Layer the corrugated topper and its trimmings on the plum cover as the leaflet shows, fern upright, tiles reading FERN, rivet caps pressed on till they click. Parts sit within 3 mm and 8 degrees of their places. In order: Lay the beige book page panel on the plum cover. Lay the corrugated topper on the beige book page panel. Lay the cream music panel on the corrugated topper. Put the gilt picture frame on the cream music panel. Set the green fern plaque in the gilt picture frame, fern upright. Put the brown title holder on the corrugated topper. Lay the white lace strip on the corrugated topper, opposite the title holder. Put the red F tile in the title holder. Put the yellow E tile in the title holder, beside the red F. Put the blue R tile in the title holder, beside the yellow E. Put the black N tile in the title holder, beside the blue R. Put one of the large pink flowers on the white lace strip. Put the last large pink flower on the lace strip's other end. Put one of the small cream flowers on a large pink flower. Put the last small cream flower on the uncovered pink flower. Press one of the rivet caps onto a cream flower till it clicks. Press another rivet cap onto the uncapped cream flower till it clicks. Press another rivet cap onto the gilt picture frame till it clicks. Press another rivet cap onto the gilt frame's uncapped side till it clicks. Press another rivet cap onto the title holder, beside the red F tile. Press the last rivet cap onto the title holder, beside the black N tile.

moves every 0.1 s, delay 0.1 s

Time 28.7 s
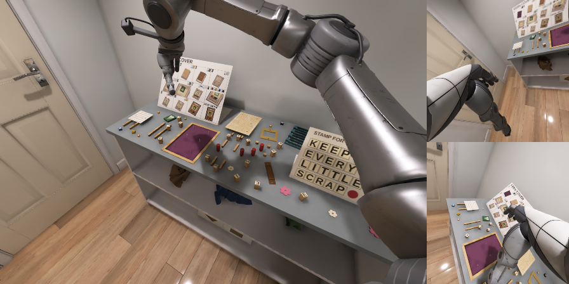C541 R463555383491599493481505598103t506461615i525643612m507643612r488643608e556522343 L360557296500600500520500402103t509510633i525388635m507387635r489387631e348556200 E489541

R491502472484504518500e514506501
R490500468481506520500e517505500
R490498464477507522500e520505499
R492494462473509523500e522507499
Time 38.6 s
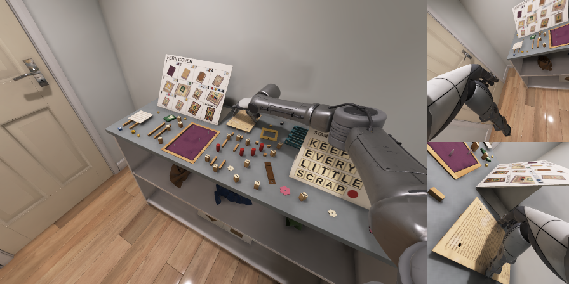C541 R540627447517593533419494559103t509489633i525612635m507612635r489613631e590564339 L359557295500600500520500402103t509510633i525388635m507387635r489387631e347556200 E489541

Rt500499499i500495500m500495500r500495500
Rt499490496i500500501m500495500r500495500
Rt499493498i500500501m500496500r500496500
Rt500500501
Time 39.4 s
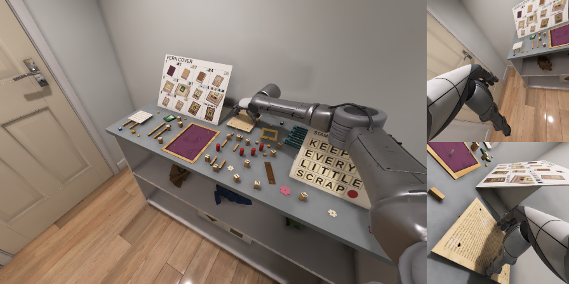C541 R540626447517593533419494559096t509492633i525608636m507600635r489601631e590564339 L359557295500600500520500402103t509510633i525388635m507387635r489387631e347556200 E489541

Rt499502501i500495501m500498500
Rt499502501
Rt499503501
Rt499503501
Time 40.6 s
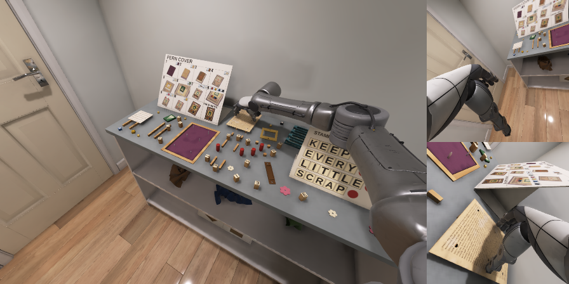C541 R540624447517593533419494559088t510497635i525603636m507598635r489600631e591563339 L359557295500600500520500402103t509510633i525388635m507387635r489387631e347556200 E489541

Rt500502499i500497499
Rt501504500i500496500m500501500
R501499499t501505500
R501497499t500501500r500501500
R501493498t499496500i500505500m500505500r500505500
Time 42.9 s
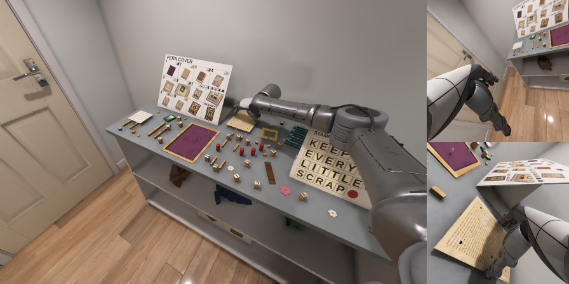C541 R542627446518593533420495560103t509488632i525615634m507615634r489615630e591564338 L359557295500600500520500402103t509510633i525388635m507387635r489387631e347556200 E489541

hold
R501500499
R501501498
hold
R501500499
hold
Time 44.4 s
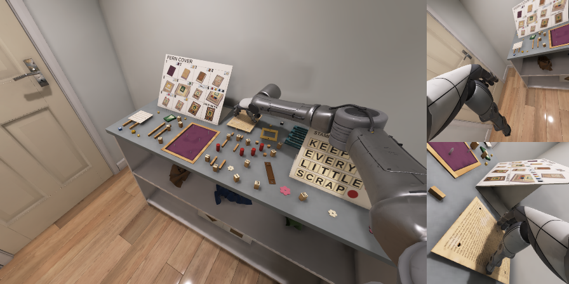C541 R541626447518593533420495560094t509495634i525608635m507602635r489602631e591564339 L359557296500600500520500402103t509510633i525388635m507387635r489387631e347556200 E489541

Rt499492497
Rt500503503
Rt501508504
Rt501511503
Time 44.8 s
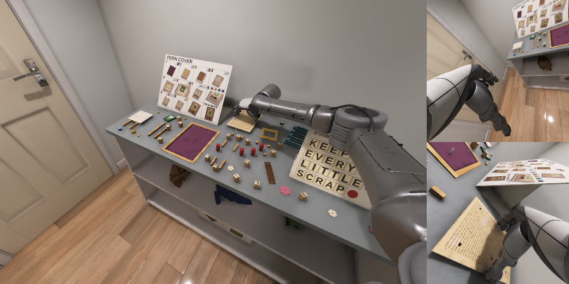C541 R541627447518593533420494560102t508486631i525609635m506600635r489601631e591564339 L359557296500600500520500402103t509510633i525388635m507387635r489387631e347556200 E489541

Rt502512502
Rt501508501
Rt500503501i500497501r500499500
Rt500507502i500494502m500498500r500497500
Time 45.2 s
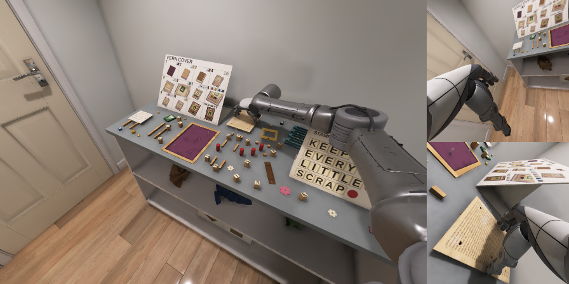C541 R542627447518593533420495560095t509493633i525610635m506600635r489601631e591564339 L359557296500600500520500402103t509510633i525388635m507387635r489387631e347556200 E489541

Rt500508502i500493502
Rt500508502i500494501
Rt500508501
Rt500508501
R501500499
hold
R500499499
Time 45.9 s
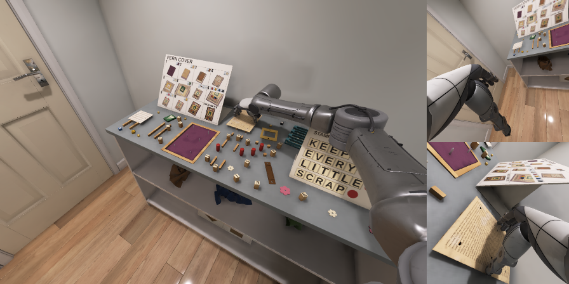C541 R542627447518593533420495560094t509493633i525609635m506599635r489598631e591564339 L359557296500600500520500402103t509510633i525388635m507387635r489387631e347556200 E489541

R500497499
R501495499
R501493499
R501491499
R500490499
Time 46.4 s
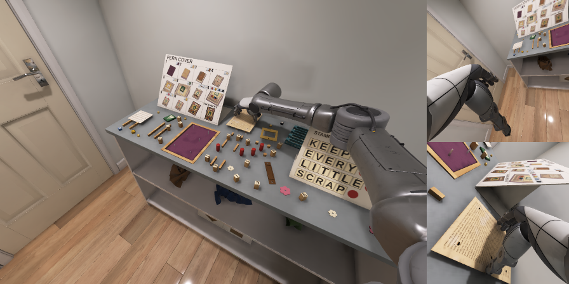C541 R542625446518593532420495560094t509493633i526610635m506599635r489598631e591564338 L359557295500600500520500402103t509510633i525388635m507387635r489387631e347556199 E489541

R501490499
R501492498
hold
hold
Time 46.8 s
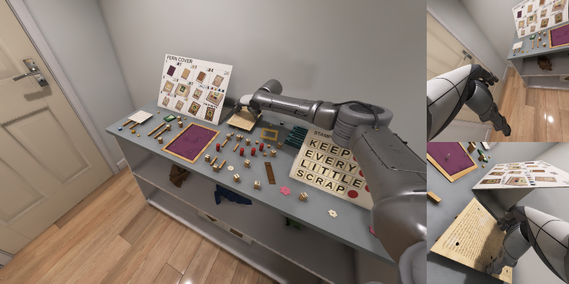C541 R542622447518593533420494560094t509493633i526610635m506599635r489598631e592562338 L359557295500600500520500402103t509510633i525388635m507387635r489387631e347556200 E489541

hold
hold
R498490495
R494481488
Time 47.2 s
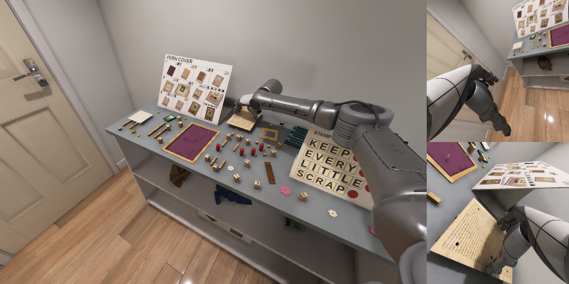C541 R542622446518593533420495560094t509493633i526610635m506599635r489598631e592562338 L359557295500600500520500402103t509510633i525388635m507387635r489387631e347556199 E489541

R487480473e518488493
R479487459
R474493450499500501500
R471498446
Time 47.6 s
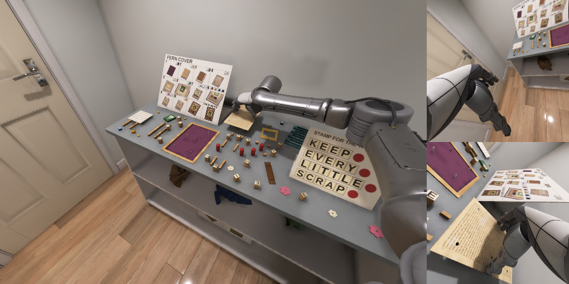C541 R536615437518593533420494560094t509493633i526610635m506598635r489598631e600558335 L359557295500600500520500402103t509510633i525388635m507387635r489387631e347556200 E489541

R470500445499499501500
R470500445
R470500445
R469500446498499500500
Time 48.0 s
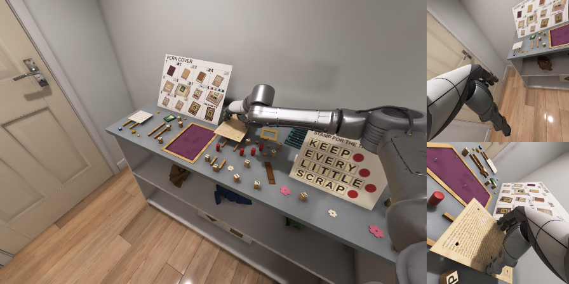C541 R524614414517593533420494559094t509494633i526610635m506598635r489598631e607561331 L359557295500600500520500402103t509510633i525388635m507387635r489387631e347556200 E489541

R464501451
R456500460e478509512
R447500480e462507520
R442499499499499501500
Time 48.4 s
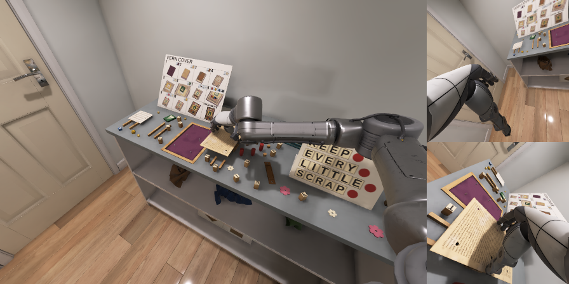C541 R508614394517593532419494559094t509494633i526610635m506598635r489598631e603565333 L359556296500600500520500402103t509510633i525388635m507387635r489387631e347556200 E489541

R443500514
R447502521
R456504521
R465507516
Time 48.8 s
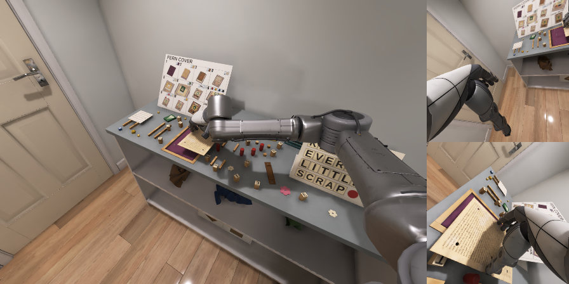C541 R485615398516594531419495559094t509494633i526610635m506598635r489598631e582568341 L359557296500600500520500402103t509510633i525388635m507387635r489387631e347556200 E489541

R480509509
R492510504
R499508502
hold
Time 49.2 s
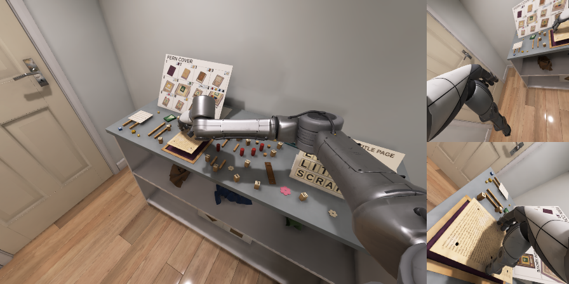C541 R475619403516594531419495558094t509494633i526610635m506598635r489598631e571571343 L360557295500600500520500402103t509510633i525388635m507387635r489387631e348556200 E489541

R501500500
R501500499
hold
hold
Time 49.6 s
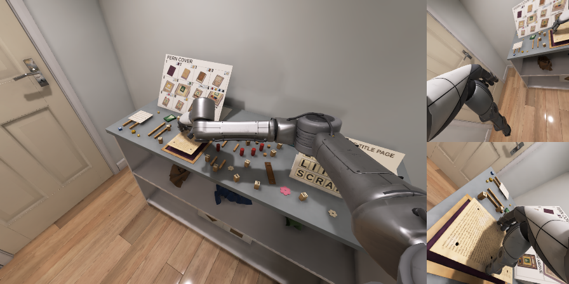C541 R474620403516594531419494558094t509494633i526610635m506598635r489598631e571572343 L359557295500600500520500402103t509510633i525388635m507387635r489387631e347556200 E489541

hold
hold
hold
R502499499
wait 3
R501501503
R500504505500500499500
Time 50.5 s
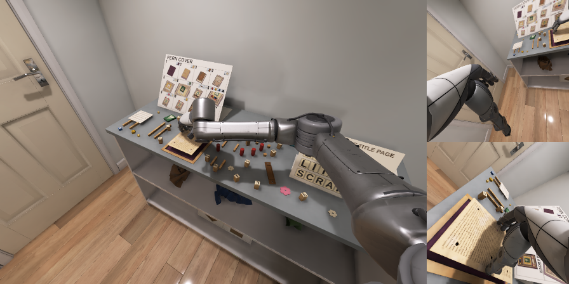C541 R475620403516594531419494558094t509494633i526610635m506598635r489598631e571572343 L359557295500600500520500402103t509510633i525388635m507387635r489387631e347556200 E489541

R500505503
R500503500
R501502499
R501502499
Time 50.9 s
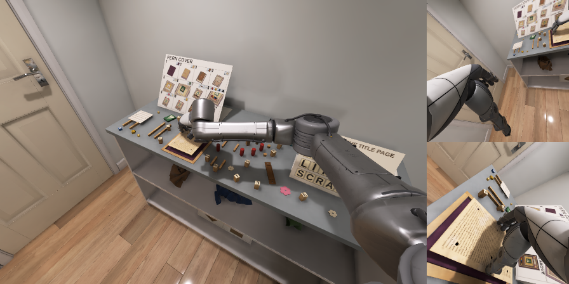C541 R474622404517594531419495558094t509494633i526610635m506598635r489598631e569572343 L359557295500600500520500402103t509510633i525388635m507387635r489387631e348556200 E489541

R501503499
R501503500
R501503499
R501503499
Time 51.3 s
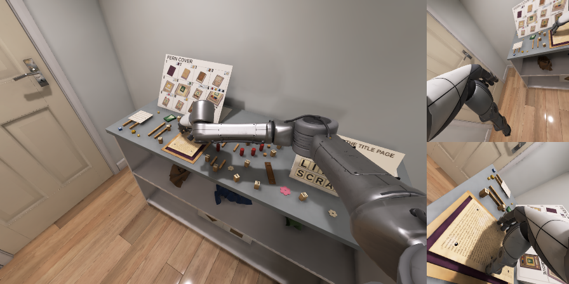C541 R474624405517594531419495558094t509494633i526610635m506598635r489598631e569573342 L359557295500600500520500402103t509510633i525388635m507387635r489387631e347556200 E489541

R501504499
R501503499
R501503499
R501503499
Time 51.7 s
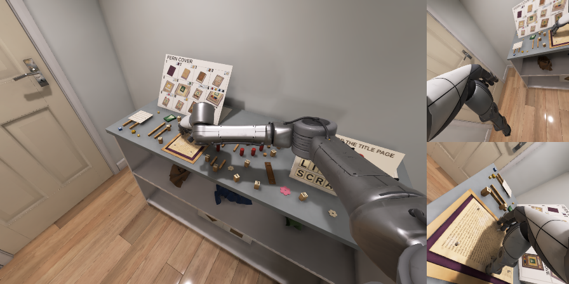C541 R474626404517594531419495558094t509494633i526610635m506598635r489598631e569575342 L359557295500600500520500402103t509510633i525388635m507387635r489387631e347556200 E489541

hold
hold
hold
E491500
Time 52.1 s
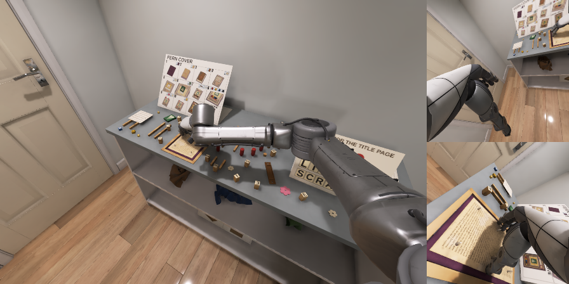C541 R474627404517594531419495558094t509494633i526610635m506598635r489598631e569575342 L359557295500600500520500402103t509510633i525388635m507387635r489387631e347556200 E489541

E470500
R502499500 E444500
Re499497501 E430500
E438500
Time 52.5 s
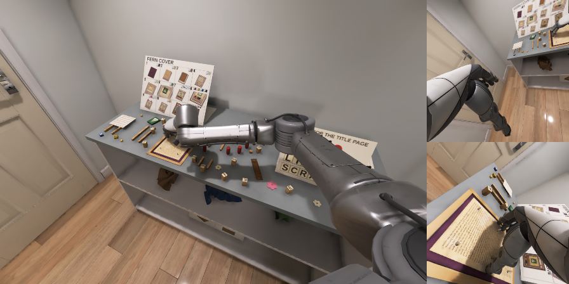C541 R451627400512594533412495547094t509494633i526610635m506598635r489598631e553575350 L352557276500600500533500406103t509510633i525388635m507387635r489387631e353556180 E481541

hold
hold
hold
hold
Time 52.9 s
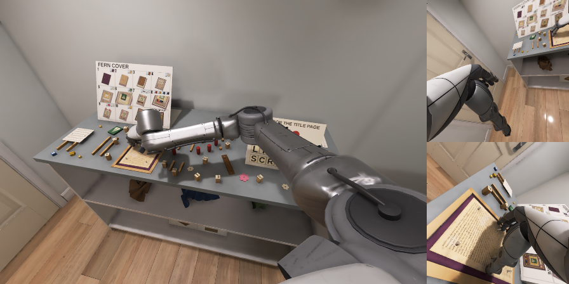C541 R423627389507594535405495531094t509494633i526610635m506598635r489598631e532575358 L346557250500600500549500413103t509510633i525388635m507387635r489387631e364556155 E471541

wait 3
R501499499t500507501i499494501m500501500r500501500
Rt500503501i499497501m500506500r500507500
Rt499498500i499501501m500512500r500511500
Rt499496499i500503500m500513499r500511500
Rt499495499r500509500
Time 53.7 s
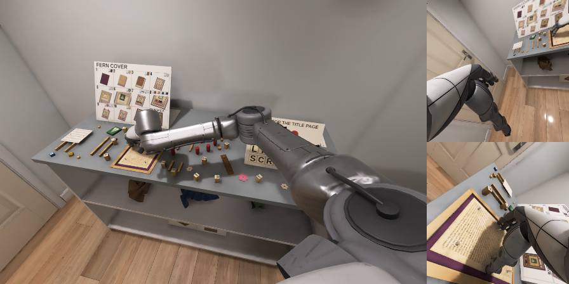C541 R422627388506594535405495531097t509494634i525610635m507605636r489605632e531575358 L346557249500600500549500413103t509510633i525388635m507387635r489387631e364556155 E471541

hold
Rm500501500
hold
R501498500
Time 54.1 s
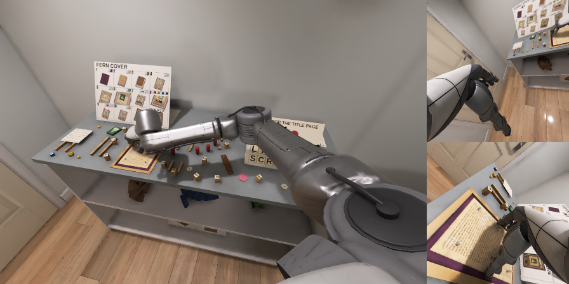C541 R422627388506594535405495531103t509489633i525610635m507613635r489614632e531575358 L346557249500600500549500413103t509510633i525388635m507387635r489387631e364556155 E471541

R501496500
R501492500
R502489499
R504484501
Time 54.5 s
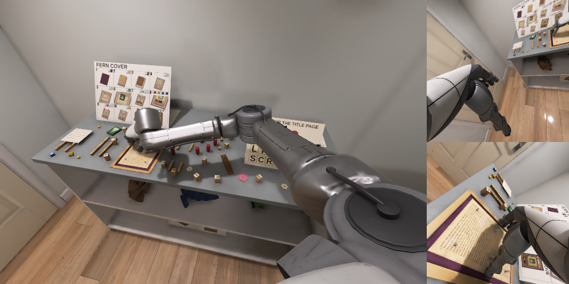C541 R422625388506594535405495531103t509489633i525610636m507613635r489614632e531574358 L346557249500600500549500413103t509510633i525388635m507387635r489387631e364556154 E471541

R508479504
R518479512t500503501i500499500m500498501r500497500
R533483523t501505501i500497500m500496501r500495500
R545490531i500499500e539486505
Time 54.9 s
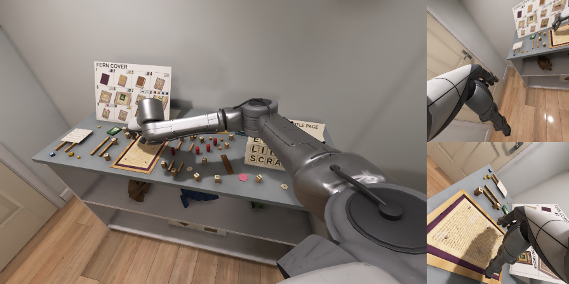C541 R427617392506594535405495530103t509491633i525607636m507612635r489612632e535569360 L346557249500600500549500413103t509510633i525388635m507387635r489387631e364556155 E471541

R552495536500499500500t500502501i500505499m500499500
R554498537t500505501i500505499m500499500
R554499537500499500500t500501500i500505499m500498500
R553499537500499500500i500503499m500501500
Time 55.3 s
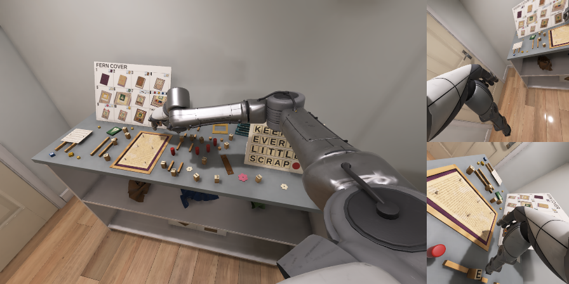C541 R448616407506593535405495529096t510496634i525608636m507610636r489609631e552564361 L346557249500600500549500413103t509510633i525388635m507387635r489387631e364556154 E471541

R554499538501499500500t500503500i500501500m500499500e535487496
R554500538501499500500t500499500i500503499e530487496
R554499537501499500500i500500499e526486496
R554499537501499500500t500501500i500501500
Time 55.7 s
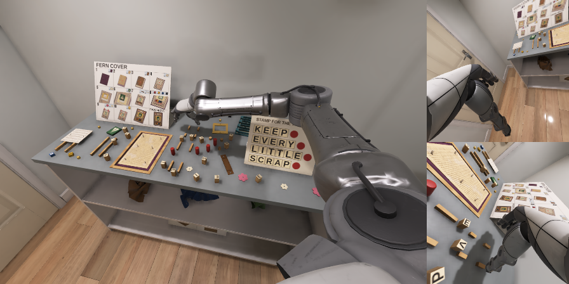C541 R469616423505593536404495527096t510496634i525610636m507608636r489609631e568559360 L346557249500600500549500413103t509510633i525388635m507387635r489387631e364556154 E471541

R554499537501498500500t500499500i501500500
R553500537t500499500i500499500
R553499537501499500500t500504501i500495501m500498500
R555498533501499500500t500505501
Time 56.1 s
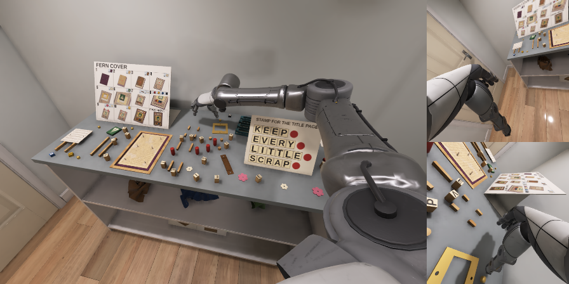C541 R491616439504593537403494525097t509495634i525608636m507608636r489609631e577554358 L346556249500600500549500413103t509510633i525388635m507387635r489387631e364556154 E471541

R559499527501498499500t500504500m500499500
R562499517501498499500t499496499i500502499m500501500
R563499503501499500500
R564499491501499500500e538492481
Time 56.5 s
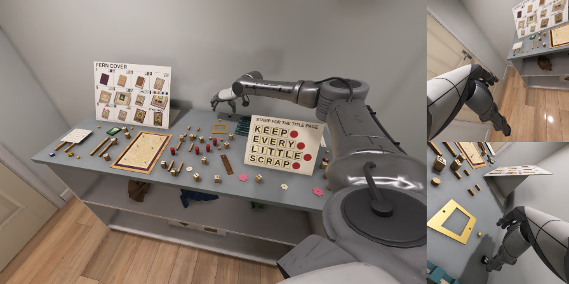C541 R516616449503592539403494522093t510497635i525606636m506607636r489609631e584553355 L346557249500600500549500413103t509510633i525388635m507387635r489387631e364556154 E471541

R563499482501498500500e540488478
R561499476
R560500474501499500500
R560500475501499499500
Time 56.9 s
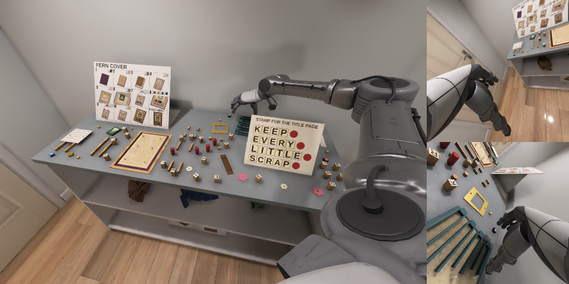C541 R542615442502591541402493520097t509495634i525608635m507608636r489609631e602548345 L346556249500600500549500413103t509510633i525388635m507387635r489387631e363556154 E471541

R561500475500498499500
R560500475
R560500474499499500500
R559500474499499500500
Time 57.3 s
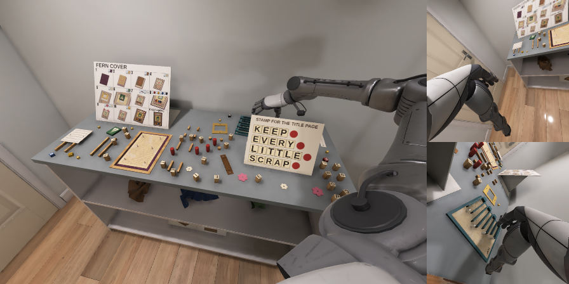C541 R567616433502590543402494518097t509495634i525608635m507608636r489609631e616543333 L346556249500600500549500413103t509510633i525388635m507387635r489387631e363556155 E471541

R560500475500499500500
R556502477
R547504480
R534507485e503495496
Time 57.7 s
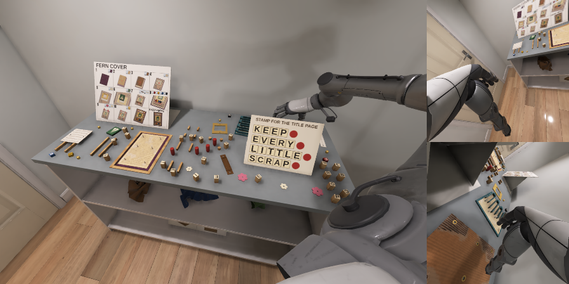C541 R591616424502590544402493517097t509495634i525608635m507608636r489609632e624536323 L346556250500600500549500413103t509510633i525388635m507387635r489387631e363556155 E471541

R520510491
R510508495499500500500
R504506497
hold
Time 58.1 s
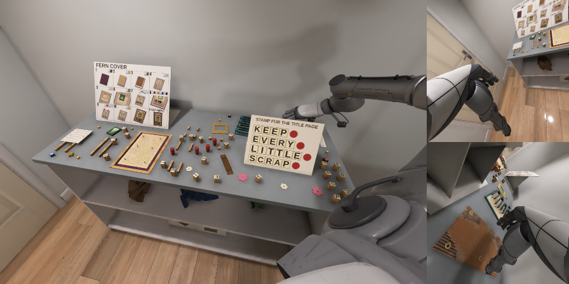C541 R598619420501590543402493517097t509495634i525608635m507608636r489609631e625535321 L346556250500600500549500413103t509510633i525388635m507387635r489387631e363556155 E471541

R500500498
hold
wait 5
R499499498
hold
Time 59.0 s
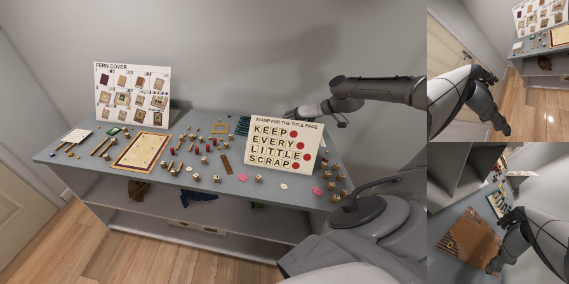C541 R599620420501591542402493517097t509495634i525608635m507608636r489609631e625535321 L346556250500600500549500413103t509510633i525388635m507387635r489387631e363556155 E471541

hold
R500498499
hold
R500500499
R500508499
R500517499
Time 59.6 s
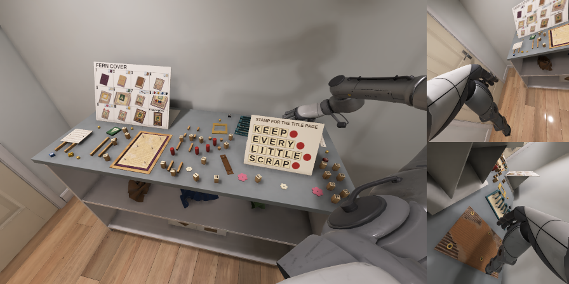C541 R598620420501591542402493517097t509495634i525608635m507608636r489609631e625535321 L346556250500600500549500413103t509510633i525388635m507387635r489387631e363556155 E471541

R500518500
R500514500
R500507499
R500503498
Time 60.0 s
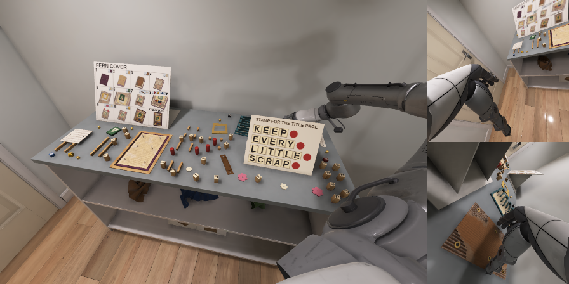C541 R598627420501591542402493517097t509495634i525608635m507608636r489609632e624540322 L346556250500600500549500413103t509510633i525388635m507387635r489387631e363556154 E471541

hold
R500500499
Rt500500499
hold
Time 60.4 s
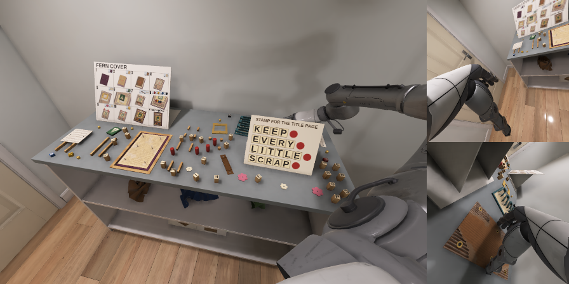C541 R598628420502590543402494517097t509494634i525608635m507608636r489609631e624540322 L346556250500600500549500413103t509510633i525388635m507387635r489387631e363556155 E471541

Ri500498500m500499500r500499500
Rt501504500i500495500m500496500r500496500
Rt501508501i500491500m500492500r500492500
Rt502510501i500489500m500490500r500490500
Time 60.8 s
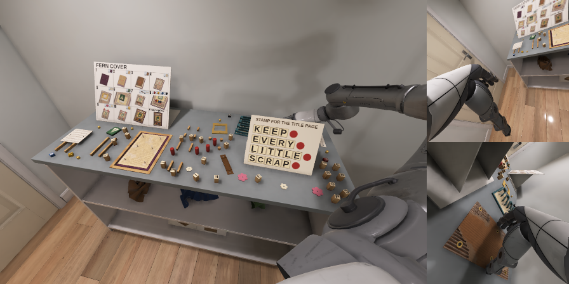C541 R598628420501591542402493517090t510497633i525603635m506603635r489604631e624540322 L346556250500600500549500413103t509510633i525388635m507387635r489387631e363556155 E471541

Rt502511501i500494500m500489500r500490500
Rt500502501i500499501m500495500r500496500
Rt500503501i500496501m500501500r500495500
R500500499500500500500t500507501i500493501m500501500
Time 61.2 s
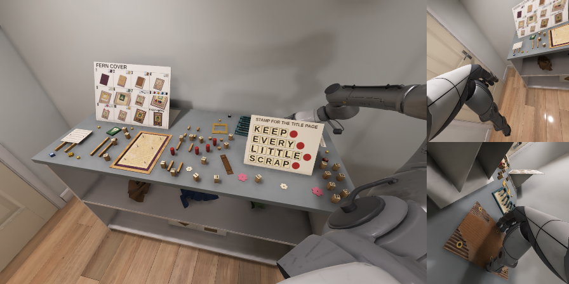C541 R598628420502591543402494517083t510498634i525602635m506594636r489596631e624540322 L346556250500600500549500413103t509510633i525388635m507387635r489387631e363556155 E471541

Rt500508501
Rt500508501
Rt500508501
R500499499t500508501
hold
R500498499
R500497499
R500495499
